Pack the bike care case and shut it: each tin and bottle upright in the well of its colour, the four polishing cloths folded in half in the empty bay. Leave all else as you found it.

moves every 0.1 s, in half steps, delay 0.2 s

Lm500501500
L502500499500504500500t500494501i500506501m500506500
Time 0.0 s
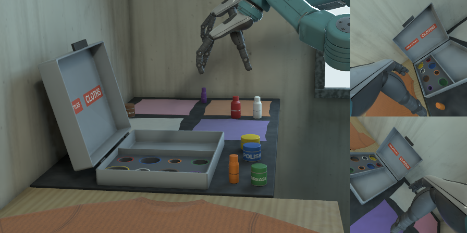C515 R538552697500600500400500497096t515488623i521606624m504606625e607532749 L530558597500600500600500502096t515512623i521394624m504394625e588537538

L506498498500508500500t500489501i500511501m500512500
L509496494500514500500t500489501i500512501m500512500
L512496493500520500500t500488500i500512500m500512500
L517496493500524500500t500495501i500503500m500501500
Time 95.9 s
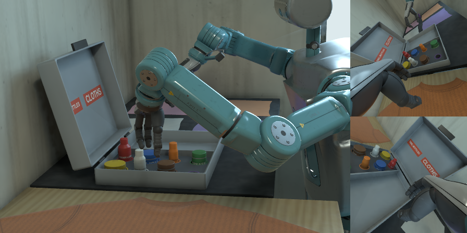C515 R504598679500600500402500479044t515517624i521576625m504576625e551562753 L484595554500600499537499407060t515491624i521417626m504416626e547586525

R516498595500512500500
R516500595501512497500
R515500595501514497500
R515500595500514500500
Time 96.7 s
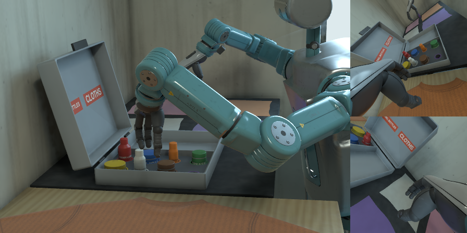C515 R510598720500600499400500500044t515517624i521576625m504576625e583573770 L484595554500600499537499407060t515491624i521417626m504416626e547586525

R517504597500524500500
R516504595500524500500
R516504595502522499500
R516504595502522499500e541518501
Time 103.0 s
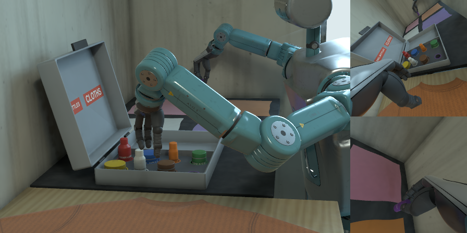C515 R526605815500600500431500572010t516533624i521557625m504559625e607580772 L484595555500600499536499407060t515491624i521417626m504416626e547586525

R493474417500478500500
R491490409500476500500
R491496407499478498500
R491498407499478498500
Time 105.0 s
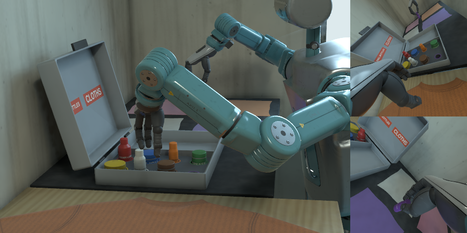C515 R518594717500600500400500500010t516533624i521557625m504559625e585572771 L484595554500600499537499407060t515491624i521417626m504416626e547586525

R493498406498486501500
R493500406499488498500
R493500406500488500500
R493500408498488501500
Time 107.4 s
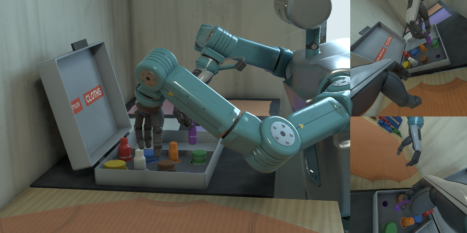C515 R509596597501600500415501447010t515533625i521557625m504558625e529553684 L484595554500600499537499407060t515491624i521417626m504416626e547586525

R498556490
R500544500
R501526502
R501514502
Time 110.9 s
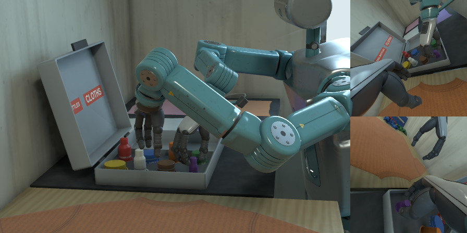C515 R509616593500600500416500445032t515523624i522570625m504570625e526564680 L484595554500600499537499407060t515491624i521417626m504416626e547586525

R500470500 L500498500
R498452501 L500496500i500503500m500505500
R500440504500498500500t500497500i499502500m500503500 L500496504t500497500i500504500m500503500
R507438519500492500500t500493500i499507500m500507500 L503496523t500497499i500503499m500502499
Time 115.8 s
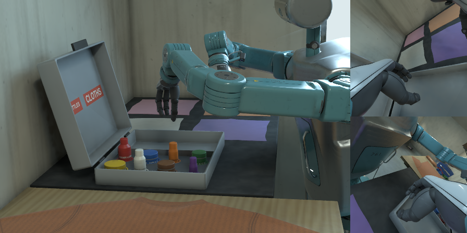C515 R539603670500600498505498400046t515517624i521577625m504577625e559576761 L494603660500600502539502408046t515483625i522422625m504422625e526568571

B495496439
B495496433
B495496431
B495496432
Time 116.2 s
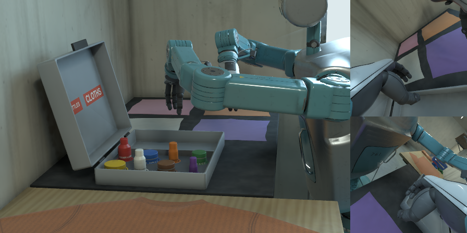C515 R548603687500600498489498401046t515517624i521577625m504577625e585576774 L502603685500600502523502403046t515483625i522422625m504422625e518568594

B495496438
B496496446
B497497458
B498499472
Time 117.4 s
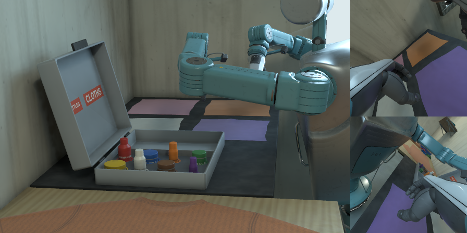C515 R567603710499600498462498407046t515517624i521577625m504577625e622576783 L522603720500600502496502400046t515483625i522422625m504422625e513569625

R499550498 L498550501
R499562498 L500562500
R499568498500498500500 L499570498
R499564498 L497566499
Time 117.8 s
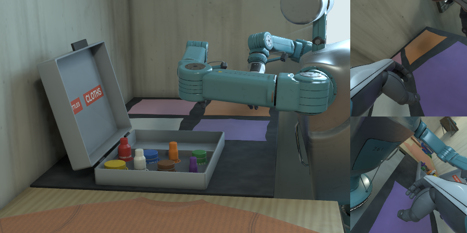C515 R567613710499600498462498407046t515517624i521577625m504577625e624581784 L522613720500600502496502400046t515483625i522422625m504422625e512575624

R500554500 L497556499501498502500e499522496
R500544500 L499546498
R499534498 L499534498
R499522498 L500522500
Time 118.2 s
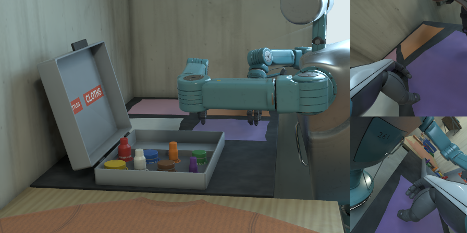C515 R567626710499600498463498407046t515517624i521577625m504577625e625586783 L522626720500600502497502400046t515483625i522422625m504422625e512581623

R500512500 L500514500
R500508500 Lt500500499
R500508500
hold
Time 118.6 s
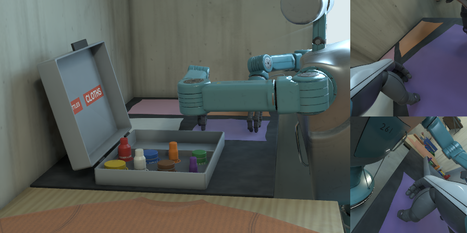C515 R567629710499600498463498407046t515516624i521577625m504577625e625587783 L522629720500600503497503400047t515484625i522422625m504422625e512582623

R501508502
Rt500501500 Lt500498500i500502500m500502500
R501506502t500505500i500497500m500498500 Lt501492500i499505500m500503500
Rt501510499i500494499m500497499 Lt501483498i499511499m500506499
Rt501518497i500490498m501494498 L498506501t502473494i499516497m500509498
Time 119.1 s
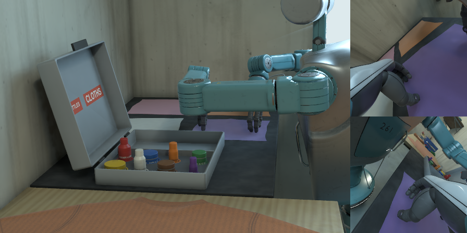C515 R567630710499600499463499407046t515517624i521577625m504577625e625587783 L522630720500600502497502400046t515484624i522423625m504423625e512582623

Rt502527494i500485497m501492498 Lt502472493i500515496m500509497
Rt502527493m500493498 Lt500508502i501494501m500498501
R499504496t500493502i500506502m500502502 Lt499520505
L499500498t499519505i500488503m500494503
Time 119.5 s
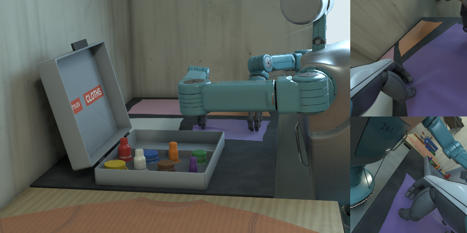C515 R567630710499600499463499407019t516533622i521564623m505570623e625588783 L522630720500600502497502400009t517459619i521440622m504432623e512583623

Ri501513503m500506503 Lt499513502
R500502500t499485502i501508501m500505501 L498502501500500500500t499511501m500499500
Rt499486502 Lt499512501
Rt499485502i500501500 L500502500t499511501
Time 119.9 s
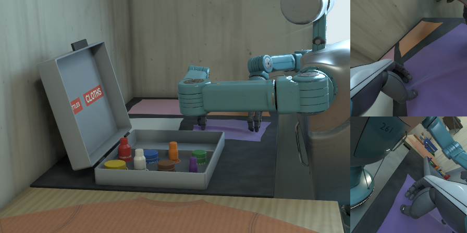C515 R567630709499600498463498407028t516529623i521573625m504572625e625588783 L522629720500600503497503400033t516474624i521427625m504426626e512582623

Rt500486501i500499500 Lm500501500
R500504504t500486501i500498500m500499500
Rt500487501m500498500
Rt500488501
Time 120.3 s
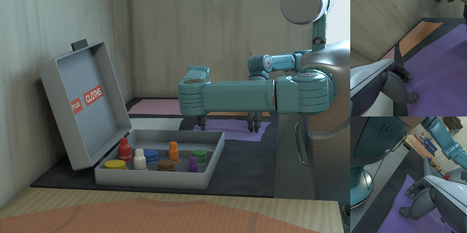C515 R567629709499600498463498407038t515522624i521575626m504576626e625587783 L522629720500600503497503400040t515481624i521427626m504426625e512582623

hold
Lt500504500
Lt500503500
hold
R501506504t499492501 L499504498
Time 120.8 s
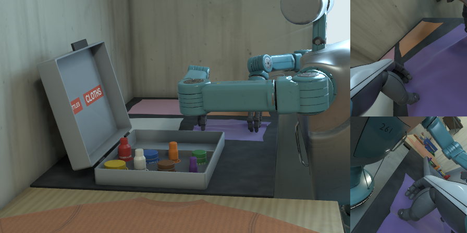C515 R567629709499600498463498407040t515519625i521573626m504574626e625587783 L522629720500600503497503400040t515482624i521427626m504427626e512582623

R501510504t499492500i500499500m500499500 L499508498i500501500m500501500
Rt500499500 Lt501500500
Rt500507499i499494499m500497499 Lt501489499i500507499m500504499
Rt501517497i499489498m500494498 L498508501t502479496i500513497m500507498
Rt502526494i499484496m500491498 Lt503473493i500517495m500509497
Rt502524494m500493498 Lt500501501i500495501m500498501
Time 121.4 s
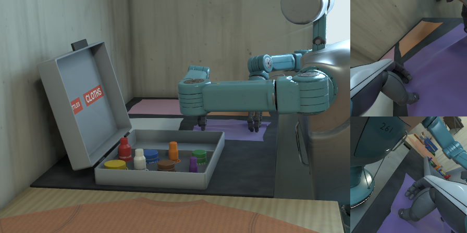C515 R567630710499600499463499407033t515521624i521568625m504570625e625587783 L522629720499600502497502400029t515476624i521433624m504431625e512582623

R499508496t500496501i501509502m500504501 Lt499513503
Rt499484504m500507502 Lt499520504m500493502
Rt499480504i501515503m500509503 Lt499517503i500494501m500495501
R498502501t499482503i500512502m500506502 L498502501t499516502m500498500
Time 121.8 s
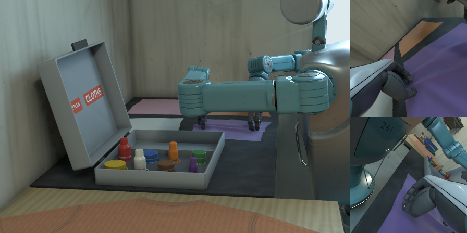C515 R567630710499600498463498407016t516534622i521563624m504568624e625588783 L522630721500600503497503400026t515471623i521430625m504430625e512583623

Rt499482503i500509502m500505502 Li500499500
Rt499484502 L499504498t499512501m500501500
Rt499485502i500499500 Lt499510501
R501506504t499486501m499501500
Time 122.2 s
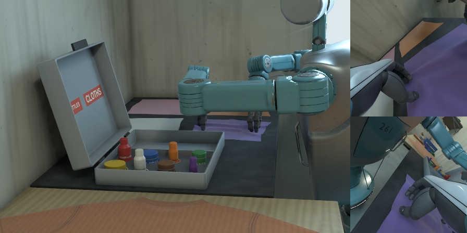C515 R567629709499600498463498407034t516525624i521575626m504573626e624588783 L522629721500600503497503400037t515480625i521428625m504428625e512582624

Ri500496499 Lt500507500
Rt499487501 Lt500505500i500501500
Rm500498499 Lt500504500
Rt500497501i500498500 Lt500503500
R500508504t500507499i500494499m501496499 L499508498t500502500
R500510504t501514497i500491498m501494499 L499510498t501500500i500502500m500502500
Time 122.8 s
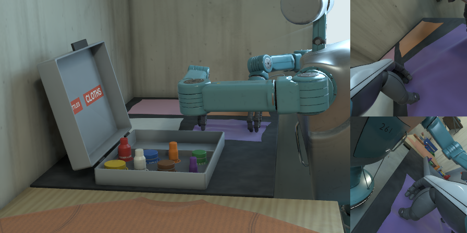C515 R567629709499600498463498407036t515521624i521571625m504573626e624588783 L522629721500600503497503400038t515482625i521429625m504428625e512582624

Rt502521495i500487497m501492498 Lt500495500i500505500m500505500
R500510500t502525493i499487497m500492498 Lt501494500m500505500
Rt502523493i499490497m500493498 L498510501i500505500m500505500
Rt502516495i500492498m500494499 Lt501494500i500505500m500505500
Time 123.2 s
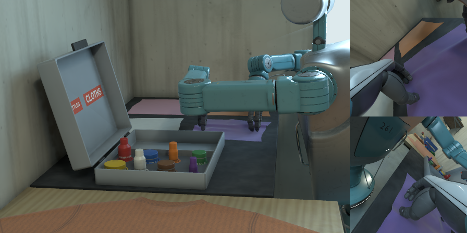C515 R567630710499600499463499407017t516531623i521560623m505566624e625588783 L522629721499600503497503400035t514481625i521432625m504431625e512582624

Ri500494498m500494499 Lt500493500i500505500m500505500
Rt498487506i501505504m500501503 Li500505500m500505500
Rt498491505i500504503m500500503 Lt500497499i500505500m500505500
Rt499494504i500503503m500500502 Li500505500m500505500
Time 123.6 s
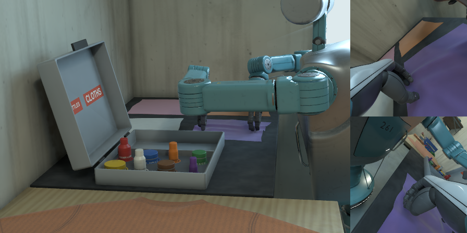C515 R567630709499600498463498407000t517545619i521555622m504559622e625588783 L522629720499600502497502400028t515480625i521438625m504437625e512582624

Rt499498502i500500501m500497501 Li500505500m500505500
Rt499499502i501499501m500497501 Li500506500m500506500
Rt499500501i501498501m500496500 Li500506500m500506500
Rt499501501i500497501m500501500 Li500506500m500506500
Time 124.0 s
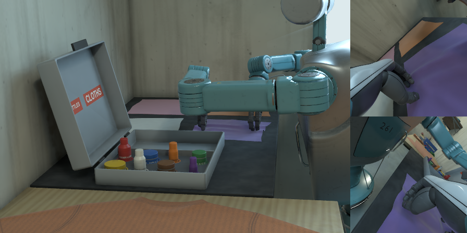C515 R567630709499600498463497407000t516541623i521554624m504559625e625588783 L522629720499600502497502400022t515481624i521444626m504443626e512582624

Rt499502501i500496500 Li500507499m500506500
Rt499503501i500500499 Lm500504499
Rt499504500i500500499 Lt501487498i499507497m500504497
Rt500504500i500499500 Lt502478495i499511495m500507496
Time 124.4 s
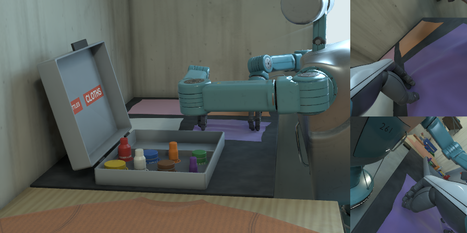C515 R567629709499600498463497407000t516542625i521553626m504559625e625588783 L522629721499600503497503400014t515479624i521451625m504449626e512583624

Rt501509496i499490497m500496499 Lt503471492i498515493m501508496
Rt502519491i498484494m500493497 Lm501507497
Rt503527487i498479491m500489496 Lt502479493i498511494m501506498
Li498511494m500506498
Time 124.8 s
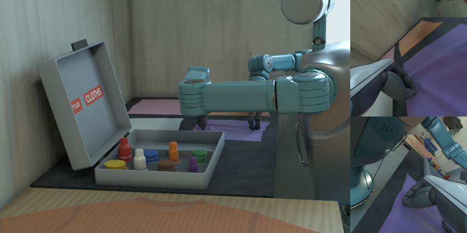C515 R567629710499600498463498407000t515544625i521552626m504557625e625588783 L522630721499600503497503400000t515467622i521458622m505456622e512583624

Lt503479493
hold
Lt503479492m499502499
hold
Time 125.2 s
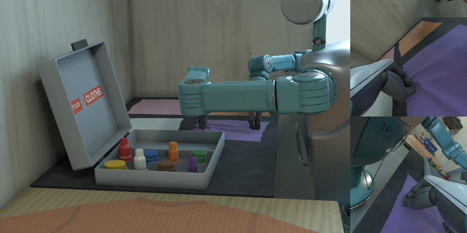C515 R567630709499600498463498407000t512546624i520550625m504553623e625588783 L522630721500600503497503400000t515465623i520458623m506459622e512583624

hold
Lt503478492
hold
hold
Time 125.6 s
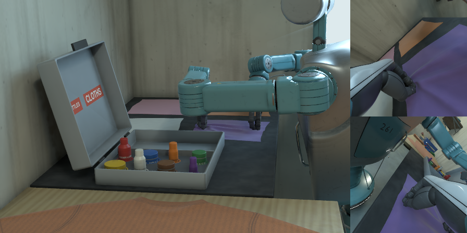C515 R567630709499600498463498407000t512546624i520550625m504553623e625588783 L522630720500600503497503400000t515465623i520458623m504460622e512583624

hold
R497502503 L498498501
R497494503 L498490501
R497484503t506525489 L498480501
R500474500m501495498 L500474500
R500474500 L502474499
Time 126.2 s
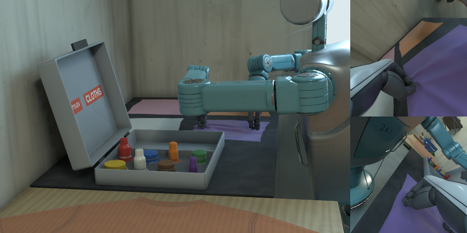C515 R567628710499600498463498407000t512547624i520550626m504553624e625587783 L521628721500600503497503400000t514463623i521456623m504459622e512582623

R500476500 L500478500
R500486500t506520490i499484493m500496498 L499486498
L500494500
Li499510494m501499499
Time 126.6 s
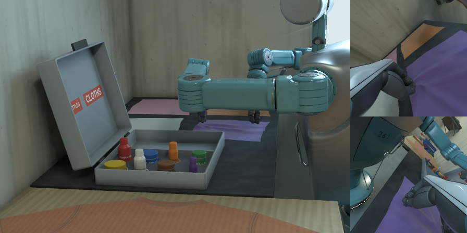C515 R567623710499600498463498407000t512547624i521551626m504553624e624585783 L522623720499600503497503400000t514463623i521456623m504459622e512579623

Rt504515493i497488494m501497498
R500500500t503507497i498494498m501500500 Li499511494
R500500500500498500500t502502498i500498499m500503501 L500502500500504500500t502486494i500508496m500498500
R498500501500496500500t502485502i502514503m499515503 L500502500500512500500t501505501i501489503m499481505
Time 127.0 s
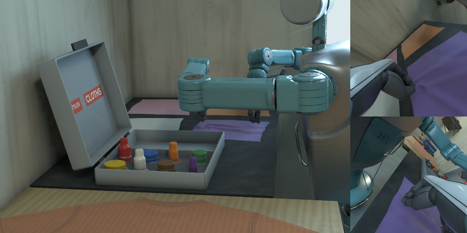C515 R567623710499600498463498407000t512547623i520550625m504554624e624585783 L522623720500600503497503400000t514462623i519454624m505456622e512579623

R497500499500494500500t501463503i503535503m499528503 L500500500499516498500t500530503i502467505m498461505
Rt501457501i501548501m500537501 L500500500499512498500t500542502i502455503m499452502
R499502498t501463499i500535499 L500502500500504500500t500537500i501459499
R499502498i498521497m500517498 Lm501481498
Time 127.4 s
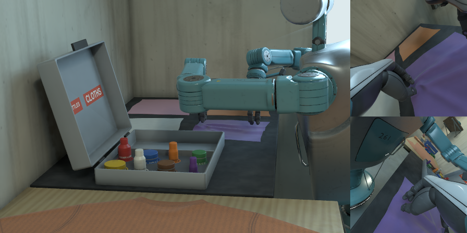C515 R567623710499600498466498406047t513517626i523576630m503581628e623585783 L522623720501600503488503401047t515485626i521425629m503421628e512581624

R497500499i499513497 Lt500507499i500491498
R497500499 Li500498499
Rt501500500i500507497m500500499
R499502496 L501500502
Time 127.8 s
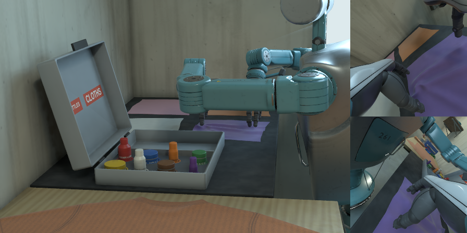C515 R566623709499600498466498406085t514496624i522596627m504597626e623586783 L522623720500600503488503401087t514505624i521403626m504403626e512581624

Lt501499500m500500499
R497500499
R497500499i500504498 Li500501500
Ri500504498
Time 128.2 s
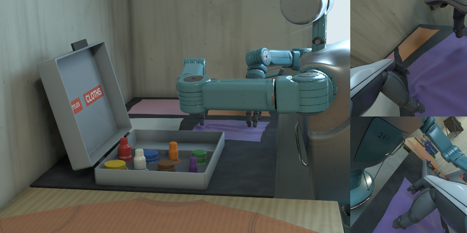C515 R566623709499600498466498406084t515497624i521596627m504597625e622586783 L522623721500600503488503401086t515504624i521403626m504403625e512581624

R499500498i500504498
R499500498i500504498
R497500499i500504498 L501502502
Ri500504498
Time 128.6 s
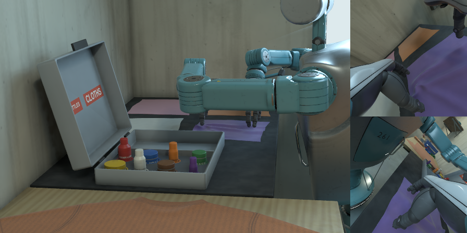C515 R566623708499600498466498406084t515497624i521596627m504597625e622586783 L522623721500600503488503401085t515503624i521404626m504403625e512581624

R499500498i500504498
R499500498i500504498
R497502499i500504498
R497502499i500504498
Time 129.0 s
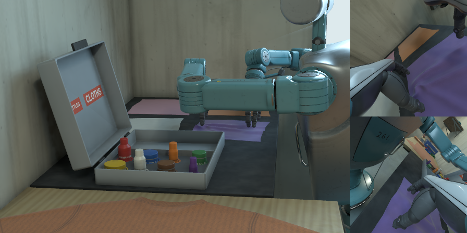C515 R565623708499600498466498406084t515497624i521596627m504597625e621586783 L522623721500600503488503401085t515503624i521404626m504403625e512581624

R499500496i500504498
Ri500504498
R499502498i500504498 L500504500
R500510500i501505498 L500510500
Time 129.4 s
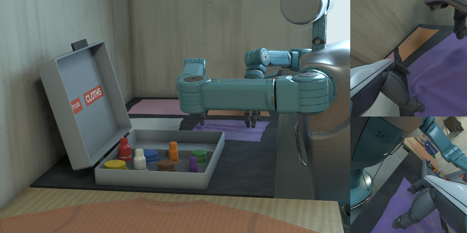C515 R565623708499600498466498406084t515497624i521595627m504597625e620586783 L522623721500600503488503401085t515503624i521404626m504403625e512581624

R500518500i501505498 L500516500
R500520500 L500518500
R500518500i500504498 L500518500
R500516500i500504498 L500516500
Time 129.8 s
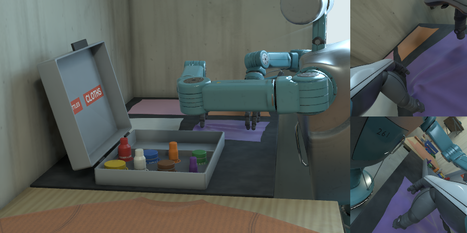C515 R565627708499600498466498406084t515497624i521596627m504597625e621587782 L522626721500600503488503401085t515503624i521404626m504403625e512582624

R500514500i500504498 L500514500
R500512500i500504498 L500512500
R500508500i500504498 L500510500
Ri500506498
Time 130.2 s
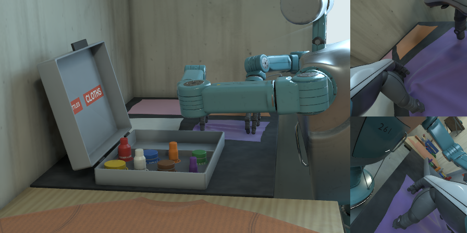C515 R565630708499600498466498406084t515497624i521596627m504597625e621589782 L522629721500600503488503401085t515503624i521404626m504403625e513584624

Ri500504498
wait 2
Rt500502500m501499500 Lt500498501m500501501
Lt500493501i500503500m500503500
Rt500504500i500506498m500498500 Lt500498500i500499500m500501500
Rt500511501i500501500m500496500 Lt500492501i500503501m500502500
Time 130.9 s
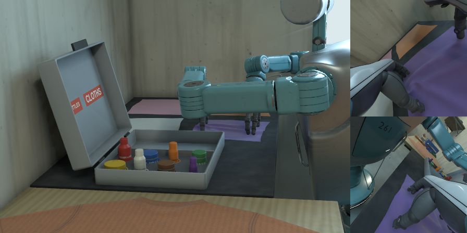C515 R565630708499600498466498406084t515497624i521596627m504596625e621589782 L522630721500600502488502401084t515503625i521404626m504404625e513584624

Rt501519501i500496501m500493500 Lt500486501i500507501m500504500
Rt501520501i500494501 Lt500484501i499509501m500505500
Ri500494501m500495500 Lt500501500i500499499m500501500
Rt501515500i500494500m500496500 Lt501500500m500501500
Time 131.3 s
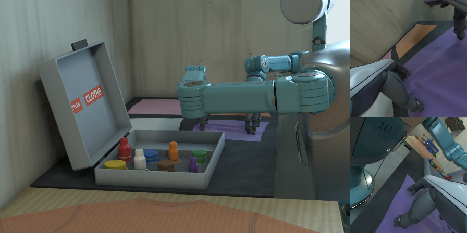C515 R565629708499600499466498406073t515504625i521594628m504590625e621589782 L522629721500600502488502401073t515497625i521411627m504408625e513584624

Rt501513499i500494499m500496500 Lt500503499
Rm500497500 Lt500501500
Rt501509499i500498499m500497500 Lt501494500i500504500m500503500
Rt500506499m500497500 Lt500501500i500499500m499500500
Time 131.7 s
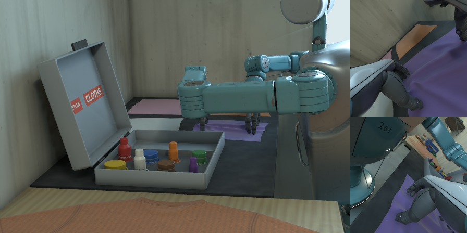C515 R565629708499600499466499406061t515511625i521587627m504585625e621589782 L522629721500600502488502401076t515498625i521406626m504409625e513584625

Lt501496500i500502500m500501500
Rt500501500i500501499m500501500 Lt500501500
Rt500496500i500502499m500505500 Lt500498500m500501500
Rt500493500i500503499m500507500 Lt501491500i500505500m500504500
Rt500493500 Lt501485500i500509501m500506500
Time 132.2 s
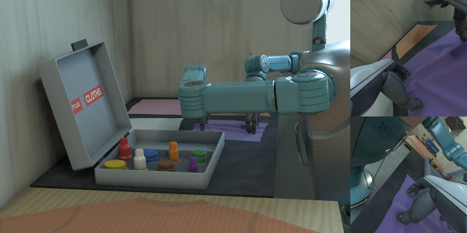C515 R565629708499600499466499406060t515510624i521587626m504584625e621589782 L522629721500600502488502401073t515498625i521409626m504410625e513584624

Rt500493500 Lt500499500i500500499m500501500
Rt500493500 Li500497500m500497500
Rt501492500 Lt500504499
Lt500504500
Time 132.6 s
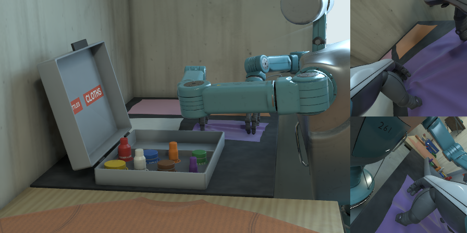C515 R565629707499600498466498406067t515508624i521590625m504590625e621589782 L522629721500600502488502401065t515493625i521413626m504414625e513584624

Rt501492500
Rt500499500i500499500 Lt501500500i500499500
Rt500506500i500496500m500498500 Lt501495500i500502500m500502500
Rt500499500i500499500m500500501 Lt501500500i500499500m500501500
Rt500505500i500496500m500497500 Lt500498500i500500499
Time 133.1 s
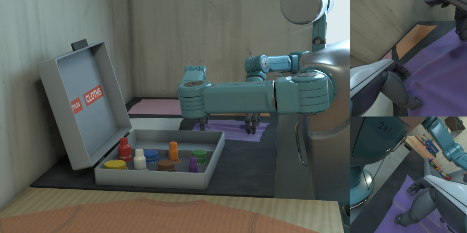C515 R565629707499600498466498406070t515505625i521590625m504590625e621589782 L522629721500600502488502401070t515495624i521410626m504410625e513584624

Rt500501500i500499500m500498500 Lt501492500i500504500m500503500
Rt500502500i500498500m500499500 Lt501487500i500507500m500504500
Rt500501500m500499500 Lt500497500i500503500
Lt500497500i500501500m500501500
